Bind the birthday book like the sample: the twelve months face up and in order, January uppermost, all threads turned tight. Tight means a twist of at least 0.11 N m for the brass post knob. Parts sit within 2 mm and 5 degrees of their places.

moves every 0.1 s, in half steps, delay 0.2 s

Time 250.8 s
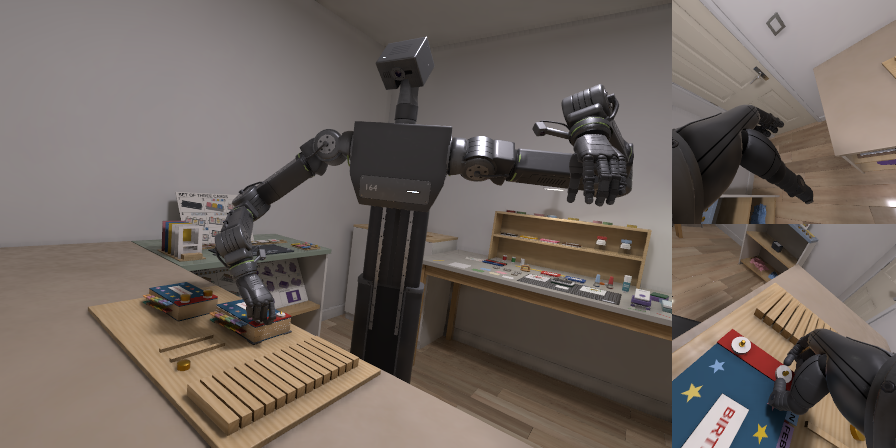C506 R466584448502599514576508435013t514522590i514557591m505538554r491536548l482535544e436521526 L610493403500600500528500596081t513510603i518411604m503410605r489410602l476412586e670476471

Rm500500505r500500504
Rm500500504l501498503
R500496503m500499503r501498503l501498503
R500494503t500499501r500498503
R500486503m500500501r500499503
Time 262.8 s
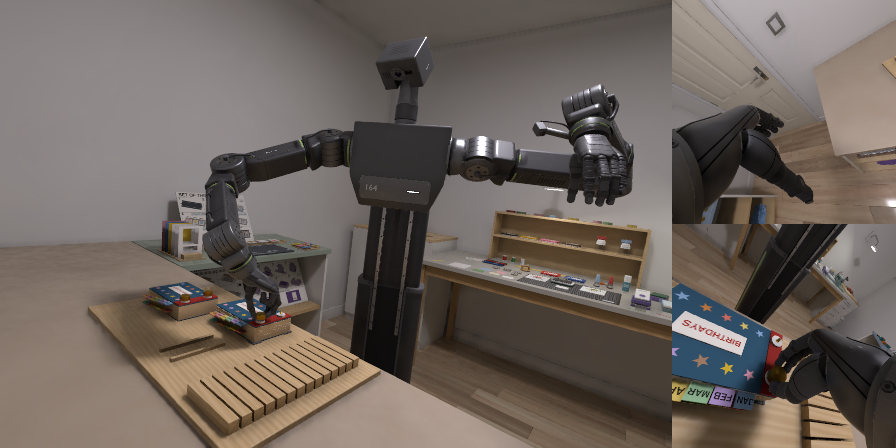C506 R465578448499600501590500543018t513524604i520555605m505555605r491536547l482535543e427499497 L610493403500600500528500596081t513510603i518411604m503410605r489410602l476412586e670476471

R499498506499640498500
R500498503499636498500m500495499
R498500504499622498500
R500500503497610500500
R501500504499602498500
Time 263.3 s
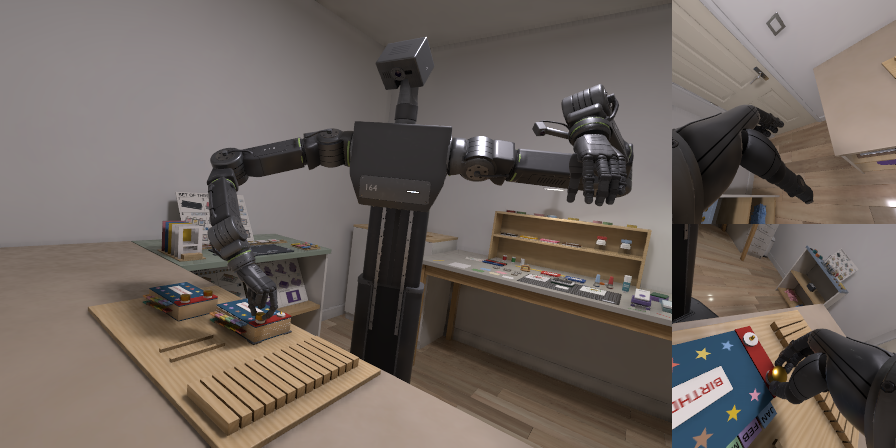C506 R465579448499600501590502456018t512524604i520555605m505555605r491536547l482535543e421494513 L610493403500600500528500596081t513510603i518411604m503410605r489410602l476412586e670476471

R504498505498596497500t503512497m500494498e503516553
R505500504498592497500e512542561
R504500505497600500500
R501500502498618501500i499494498
R500500500496634501500t503511497
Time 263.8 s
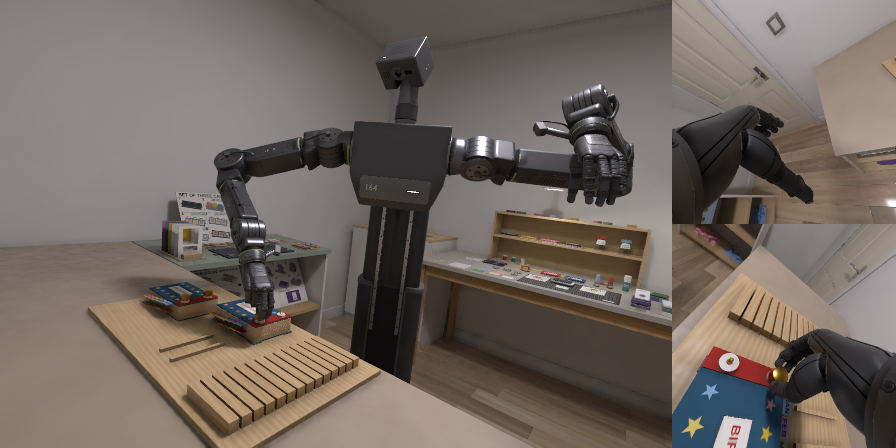C506 R466579449500600502541502409018t512524604i520554605m504556605r491536547l482535543e422497524 L609493403500600500528500596081t513510603i518411604m503410605r489410602l476412586e670476471

R500498500494642502500t503509497
R500498500494630502500t502505499i499497499m500496499
R498498501497604502500t500501500i500499500m500499500
R498500501500556503500t500499500i500501500m500501500
R500500503500496503500t500499500i500501500m500502500
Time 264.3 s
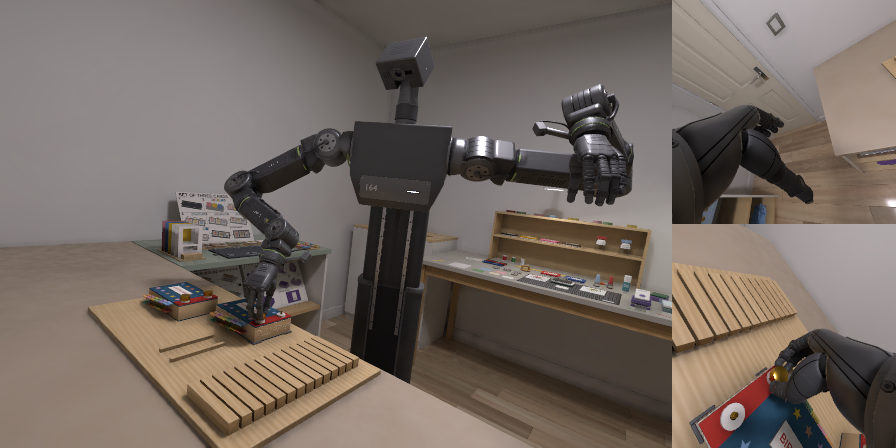C506 R466579448501600500454500411019t512524604i520555605m504556606r491536547l482535543e431514527 L610493403500600500528500596081t513510603i518411604m503410605r489410602l476412586e670476471

R500500503500440503500t500498500i500502500m500502500
R498500504500392500500t500499500
R498498504500370500500
R495496504499370498500t500499500r500499501l500500501
R496494501499378498500i499501500l500499503
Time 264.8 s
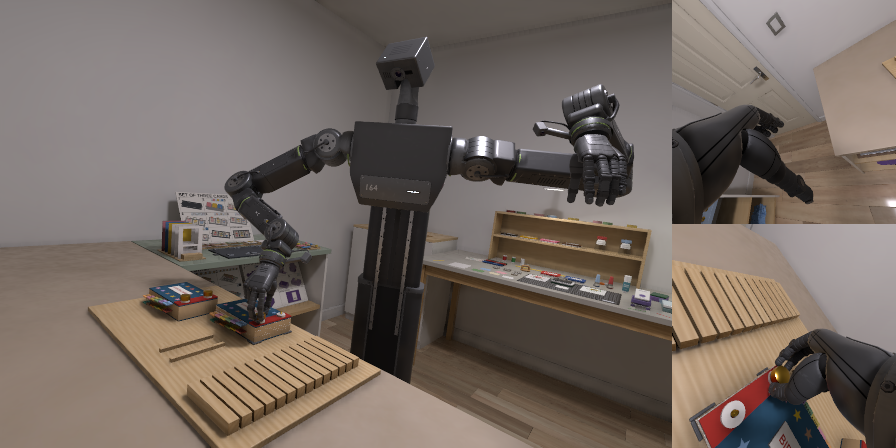C506 R466579449499600501491501400023t512522604i521557605m504559606r491536547l482535543e427507528 L610493403500600500528500596081t513510603i518411604m503410605r489410602l476412586e670476471

R494494499498390497500r500498505
R493494498498398497500m501499499l500500502e481448449
R493494498496404498500t501499500l501500501
R495496496497400500500r500500503l501500501
R499496498499380498500r500500502l500500501
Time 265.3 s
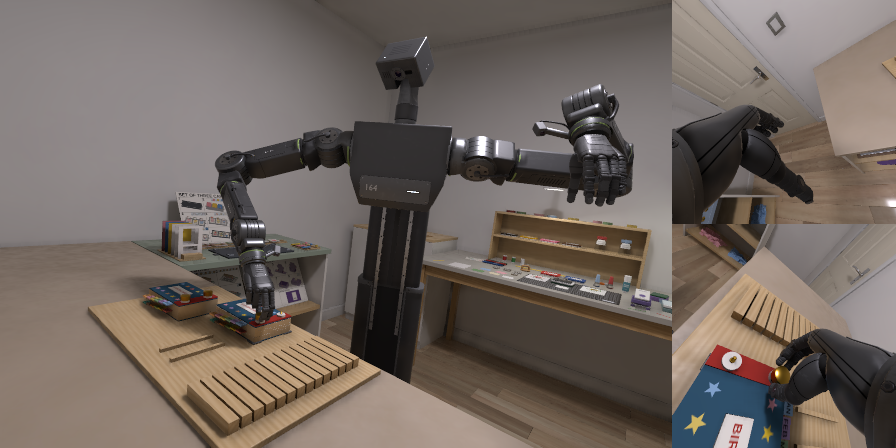C506 R465579449499600501565501424025t512521604i520558605m505559605r491534552l481534546e421495520 L610493403500600500528500596081t513510603i518411604m503410605r489410602l476412586e670476471

R502496499500362497500l500500501
R503494498500348497500r500500501l500500501
R503494498500350497500t500504500i500501500m500501500r500500502l501499503e530526395
R503496498500366497500i500499500m500499500e532512394
R502496499502398499500t500500501i501500500e526496409
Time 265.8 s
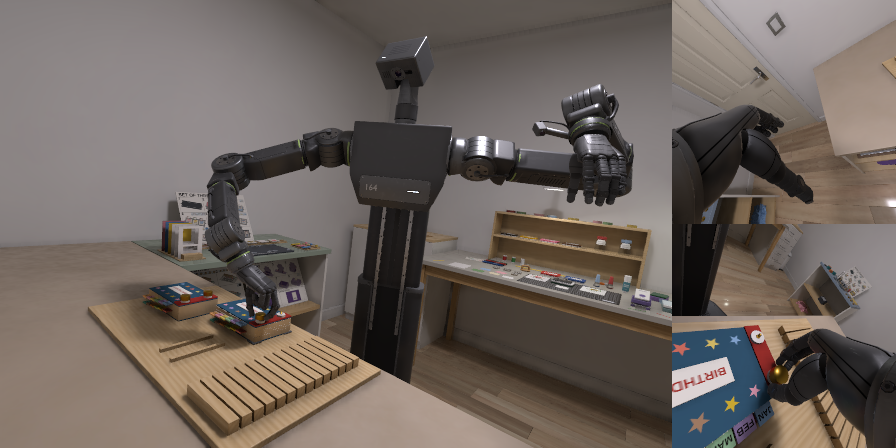C506 R465579448499600499600501508025t513521604i520559605m505559605r491534554l482534548e425500506 L609493403500600500528500596081t513510603i518411604m503410605r489410602l476412586e670476471

R500496500503446500500t500499500i500498500m500498500
R500498503501500502500t500506499
R498498504501556502500t501513497i499495499m500495499r500500498l500500498
R499500506501600502500t501516495i499493498m500494498l501500498
R499500506500630500500r500500497
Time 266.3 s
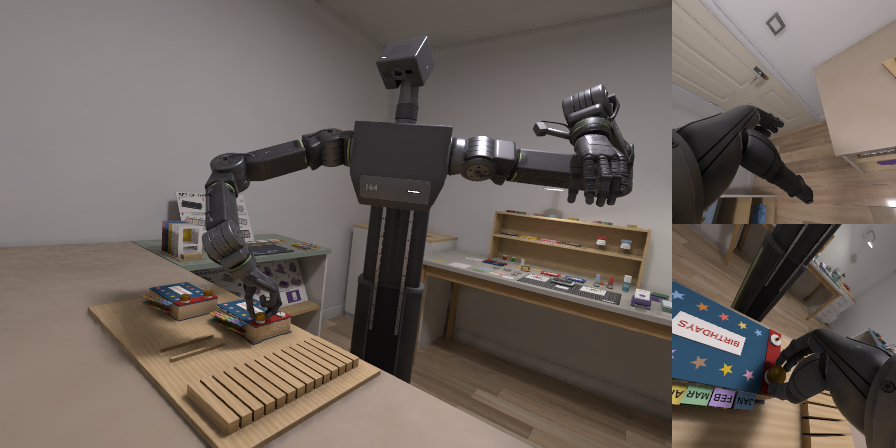C506 R466578448500600500592500539020t512524604i520557605m505556605r491534555l482533550e427499498 L610494403500600500528500596081t513510603i518411604m503410605r489410602l476412586e670476471

R499500506499640498500t503515496i499494499m500494498l501500498
R501498504499632498500r500500498
R501498504499620498500t505514496r500500498l500500498
R502498503499608498500i499493498r500500498l500500498
R504500505498602497500e497498548
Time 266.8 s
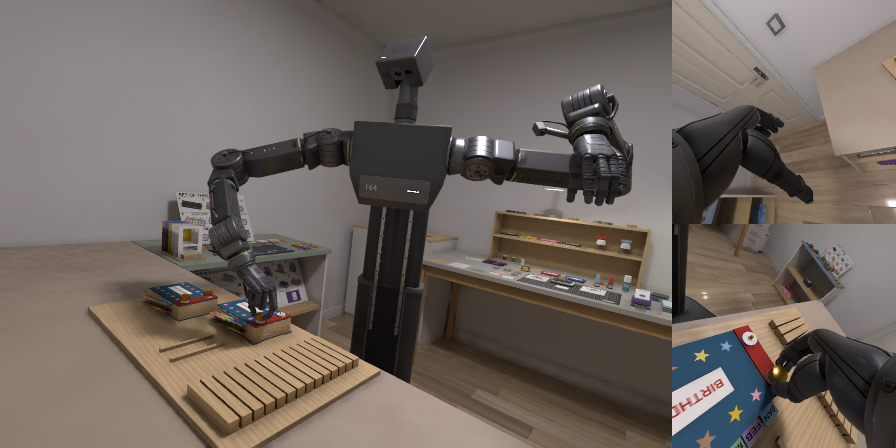C506 R465579448498600501588502452018t511525604i520557605m505556605r492534552l482533546e422494514 L610493403500600500528500596081t513510603i518411604m503410605r489410602l476412586e670476471

R506498505498596497500r500500498l500501498e506524556
R506498505498596497500e516548563
R505500504497610500500
R503500500496626501500t506513496r500501498l500501499
R503498500496638501500
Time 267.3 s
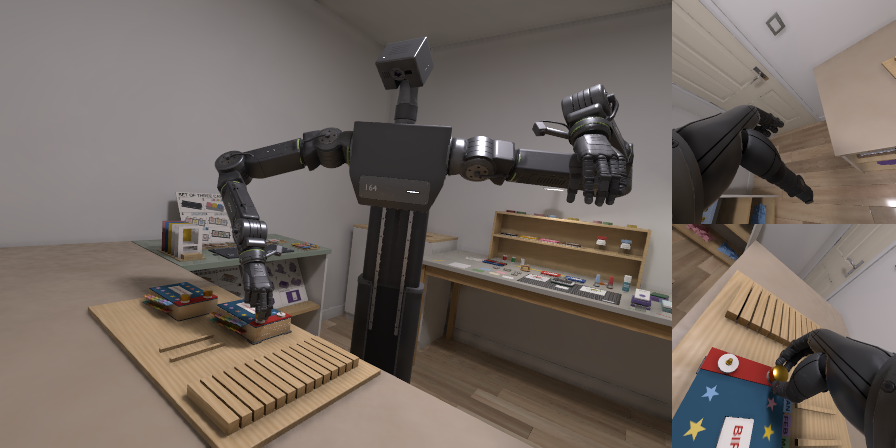C506 R466579449500600502536502407018t510526604i520556605m505556605r492533549l482534544e423499525 L609493403500600500528500596081t513510603i518411604m503410605r489410602l476412586e670476471

R502498499494642502500t506511497i499494499r500501499
R502498499496622501500t502505499i500498499m500497499r500500501
R503498500497590502500t498500500i500500499m500501500l500499501e549576488
R501498502498532501500t498499500i500501500m500502500r500499501
R500498500500474503500t499499500i500502500m500502500
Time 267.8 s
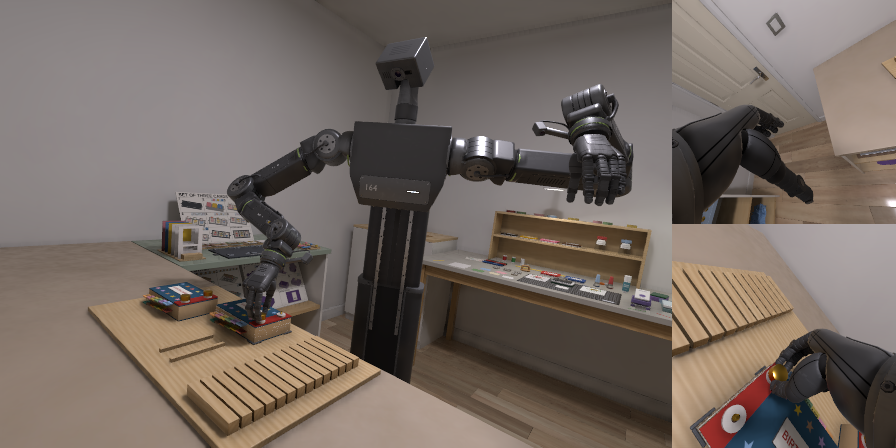C506 R466579448501600500450501413020t511525604i520557605m505557605r492534548l482535543e433517529 L610493403500600500528500596081t513510603i518411604m503410605r489410602l476412586e670476471

R498498501498418501500
R500498503500380500500i499500500
R498498504499368498500t501500499i500498500
R495496504499372498500
R496494501498382497500i500499500
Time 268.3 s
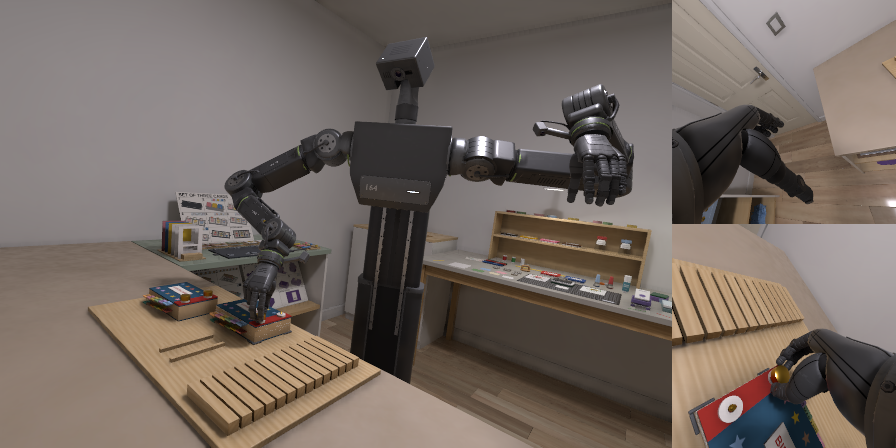C506 R466579449499600502499502400022t510524604i519558605m505559605r492533549l482534544e426506528 L610493403500600500528500596081t513510603i518411604m503410605r489410602l476412586e670476471

R494494499498392497500m500499500e475438451
R493494498496400498500
R492494496497404500500
R496496498499390498500
R500496497500370497500
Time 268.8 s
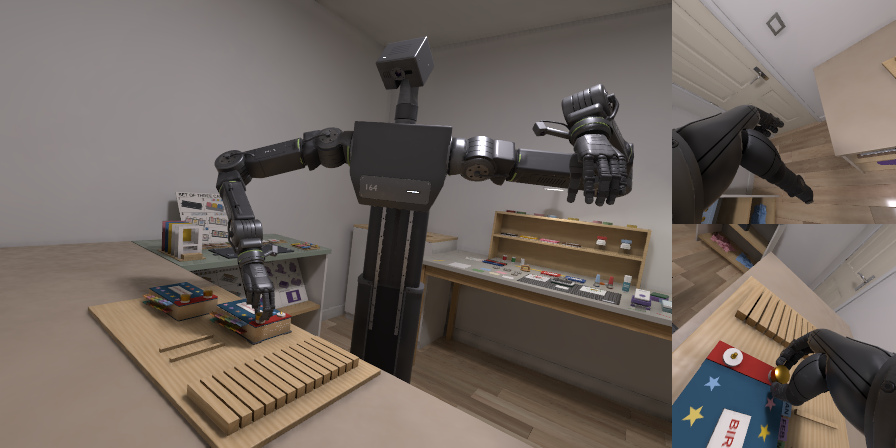C506 R465579449499600501570502428023t511523603i520558605m505559605r492533549l482534544e421495520 L610493403500600500528500596081t513510603i518411604m503410605r489410602l476412586e670476471

R503494498499352496500i500498500
R504494499501346494500t502498501i501500500r500500505l501499505e529530397
R502494499500356497500t502499501m500499500r500500506l501499506
R502496499502376499500t502505499i500498499m500496499r500501504l501500504e530504398
R502496499503414500500t502512497i499494499m500494498r500501499l500501499
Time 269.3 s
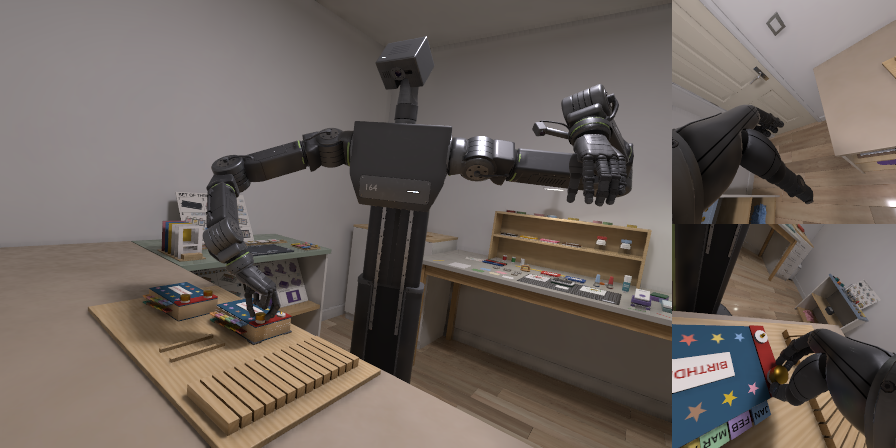C506 R465579448500600499598500518024t512522604i520558605m505558605r492533553l482533548e425501504 L609493403500600500528500596081t513510603i518411604m503410605r489410602l476412586e670476471

Rt501514497i499493499m500493498
R500498503501482502500r500500498
Ri499494498m500494498r500500498l500500498
Rt499513496i499493498m500493498r500500498
Rr500500498l500501498
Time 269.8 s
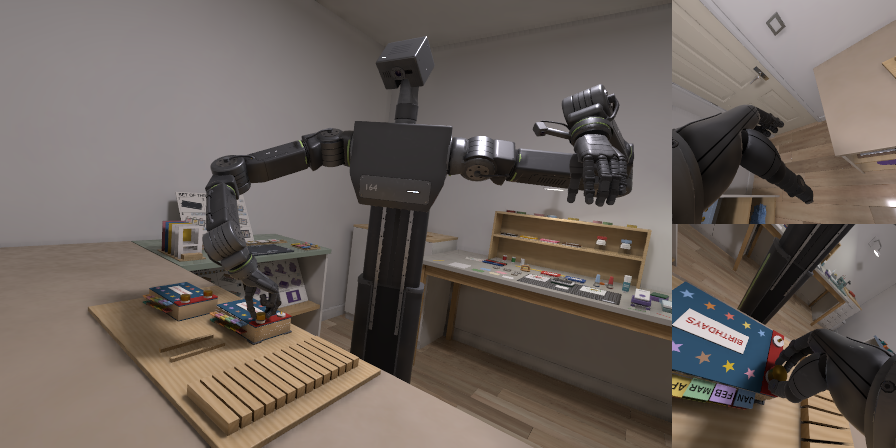C506 R465578448500600500585500553019t514525604i520556605m505556605r492534552l482534547e428501495 L610493403500600500528500596081t513510603i518411604m503410605r489410602l476412586e670476471

R501500502500502500500i499494499r500500498l500501498
R501498502500510500500
R502498503500532500500r500501498l500501498e489490516
R501498504500568500500
R501500504500602500500
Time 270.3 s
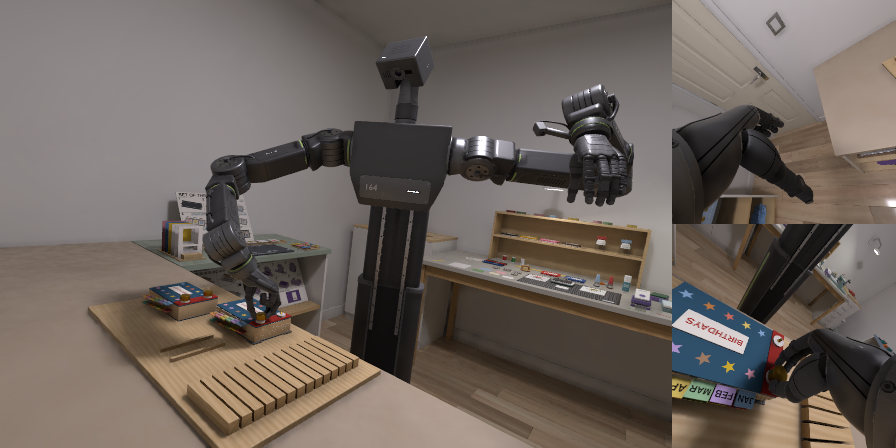C506 R465579448500600500588500548018t513525604i520555605m505556605r492534549l482535544e428500496 L610493403500600500528500596081t513510603i518411604m503410605r489410602l476412586e670476471

R501500504500630500500
R500498503499640498500r499501499
R500498503497634500500
R500498503497622500500
R501498502497610500500
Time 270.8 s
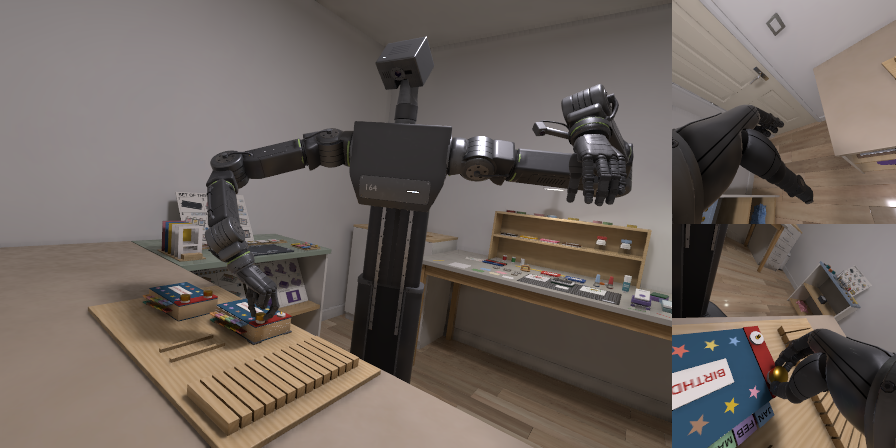C506 R465579449499600501594502467018t511525604i520555605m506556605r491536547l482535543e422496512 L610493403500600500528500596081t513510603i518411604m503410605r489410602l476412586e670476471

R504498502498602497500e497498548
R504498502498596497500t503512496e506522554
R504500502498596497500
R502500503497610500500
R503500500496626501500
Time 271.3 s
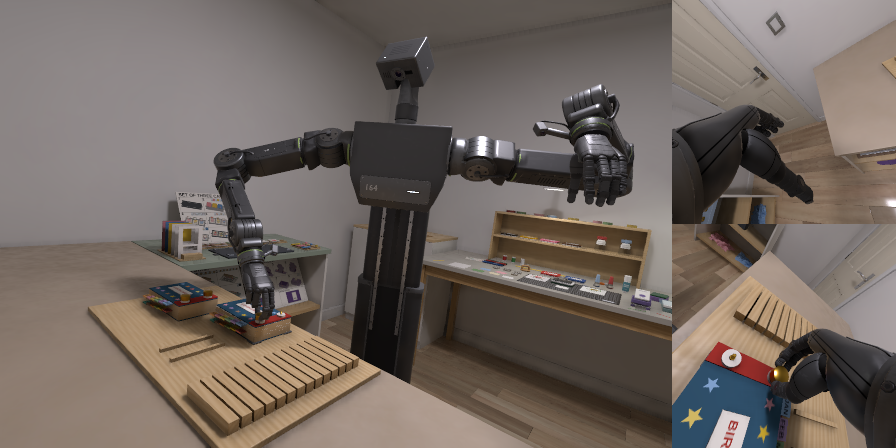C506 R466579449500600502548502412018t511525604i520555605m505557605r491536547l481535543e422496523 L609493403500600500528500596081t513510603i518411604m503410605r489410602l476412586e670476471

R502498499497640502500
R500498500495640504500t504510498i499496499m500493498
R500498500497618502500t501504499i500498499m500497499
R498498501497584502500t499500500i500501500m500501500
R500500503498526501500t499499500
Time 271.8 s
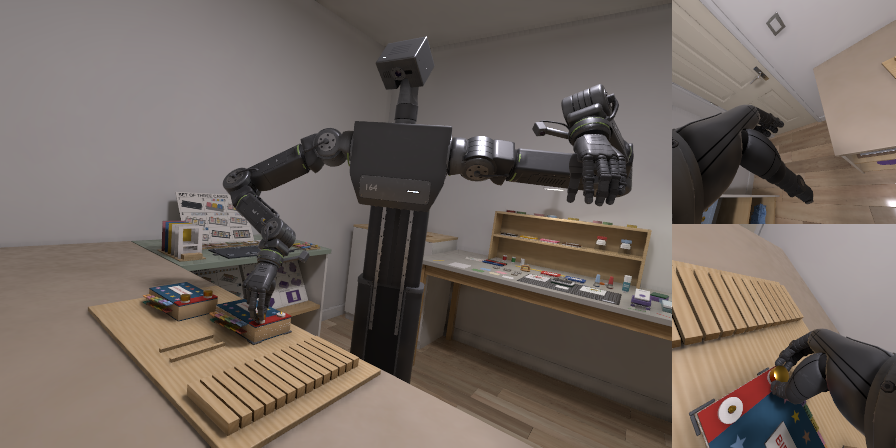C506 R466579448501600501461501408019t511525604i520556605m505557605r491536547l481535543e430513527 L610493403500600500528500596081t513510603i518411604m503410605r489410602l476412586e670476471

R500500503500468503500t500499500i500502500m500502500
R500500503500412503500i500501500
R498498504500378500500
R495498504500368500500
R495496504499374498500t500499500m500499500
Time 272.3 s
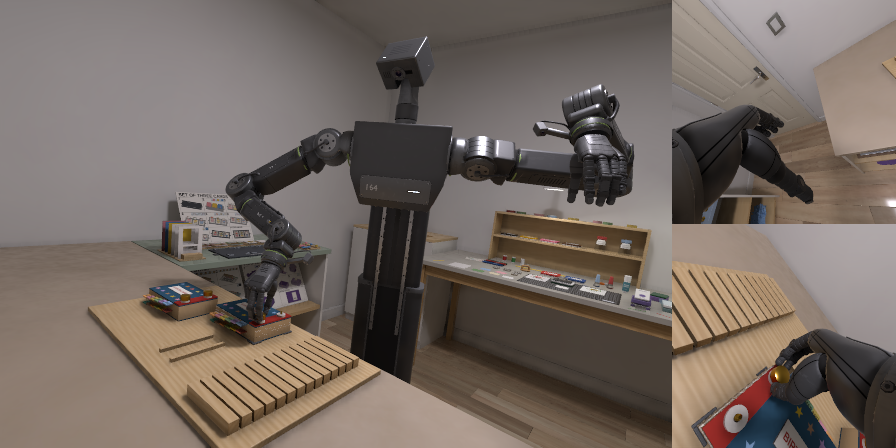C506 R467579448499600501482501402023t510523604i520558605m505560606r491536547l481535543e428509528 L610493403500600500528500596081t513510603i518411604m503410605r489410602l476412586e670476471

R496494501498384497500t501499500r500500501l500500501
R494494499498394497500
R492494496499400498500r500500501
R492496496497400500500r500499501
R498496497499386498500l500499501
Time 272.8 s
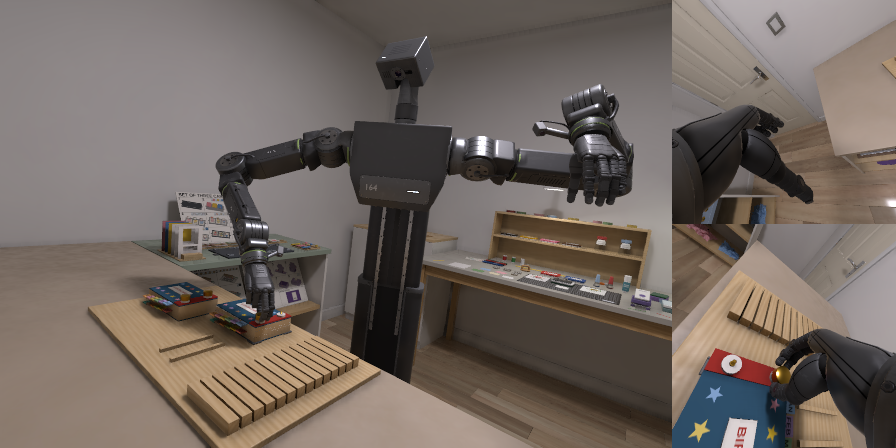C506 R466579449499600502561502420023t511522604i520558605m505559606r491536548l481536544e422496522 L610493403500600500528500596081t513510603i518411604m503410605r489410602l476412586e670476471

R500496497499366496500e513522429
R503494498499352496500
R504494499501346494500t501501501i499500500r500499507l501498506e529526394
R504494499500358497500t502502500i499499500m500498499r500499506l501498505
R503494498502380499500t502507498i499496499m500495498r500500503l501499503e530504401
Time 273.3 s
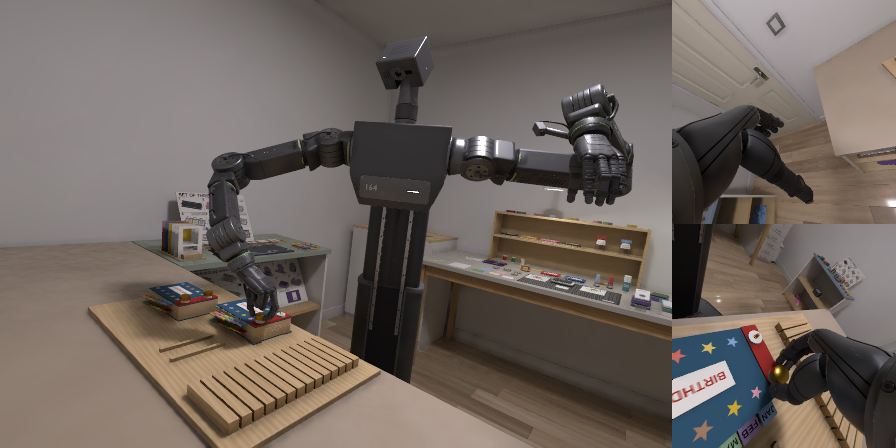C506 R465579449499600500600501500023t511522604i520558605m505559606r491534550l481534546e424499507 L609493403500600500528500596081t513510603i518411604m503410605r489410602l476412586e670476471

R502496499t501512497i500494499m500493498r500501498l501501498
R500496500501478502500t500514496i500494499m500494498
R500498503501536502500m499494498r500500498
R500498503500582500500t499513496i499494498m499493498r500500498l500500498
R501498504500620500500r500500498
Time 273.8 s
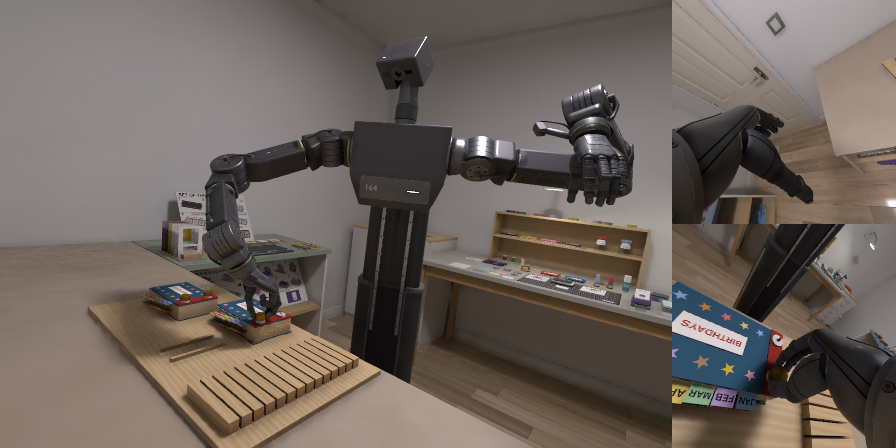C506 R465579448500600500590500544019t514524604i520556605m505556604r491534552l482534547e427499497 L610493403500600500528500596081t513510603i518411604m503410605r489410602l476412586e670476471

R500498503500640500500r500500498l500500498
R500498503499638498500t501514496r500501498
R500498503499626498500e480466566
R500498503499614498500i499494499r500501498l500501498
R502498503499606498500e494488548
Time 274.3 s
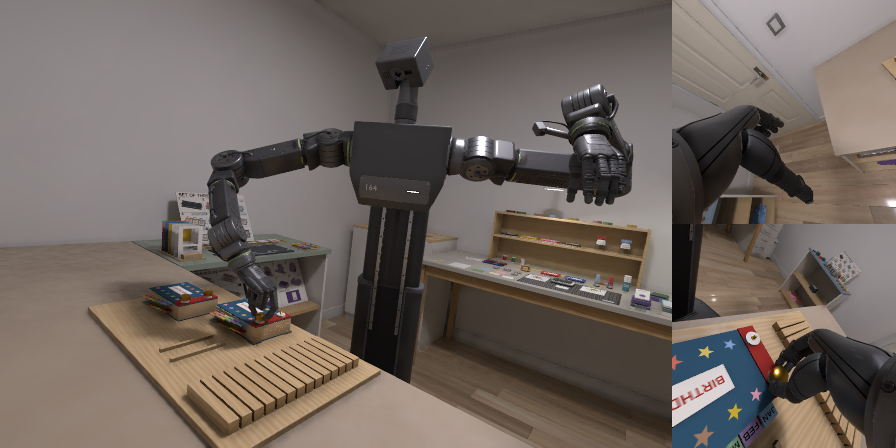C506 R465579448499600501590502457018t513525604i520555605m505556605r492535549l482534545e422495514 L610493403500600500528500596081t513510603i518411604m503410605r489410602l476412586e670476471

R505498504498600497500e504518558
R505498504496598498500e515544565
R504500502497608500500
R501498502497624502500
R500498500497636502500
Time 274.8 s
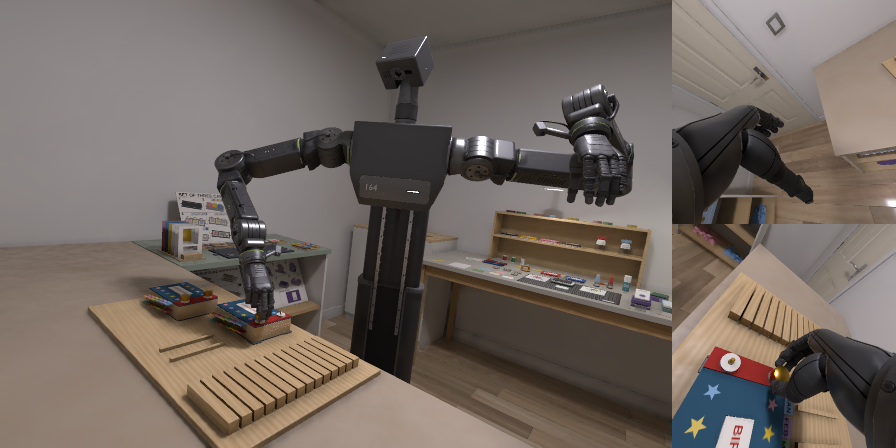C506 R466579449500600503539502408018t512525604i520555605m504557605r492535548l482535543e423498525 L609493403500600500528500596081t513510603i518411604m503410605r489410602l476412586e670476471

R499498498494642502500t504511497r500501499
R499498498494626502500t501505499i499497500m500496499
R498498501497598502500t499500500i499500500m500501500r500499500
R498498501500544503500t499499500i500501500r500499501
R498500504500486503500t499499500i500501500m500502500
